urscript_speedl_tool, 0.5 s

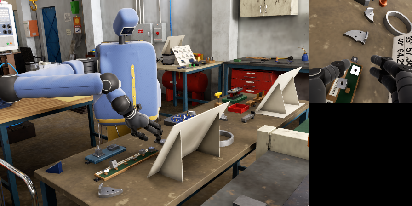R -37 512 1319, 44 77 47, 87 -23 -44, 44, tips 0 -34 177, 15 32 178, -15 33 178. Base. Camera 1460, -1 25 97, 100 4 0

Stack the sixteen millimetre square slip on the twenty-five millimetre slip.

speedl(in_tool([-0.027, -0.011, 0.031, 0.03, 0.02, 0.03]), a=5)
rq_move(198)
set_thumb([0.000, 0.009, 0.000])
set_index([0.000, -0.009, 0.000])
set_middle([0.000, -0.009, 0.000])
set_base([0.000, 0.000, 0.000])
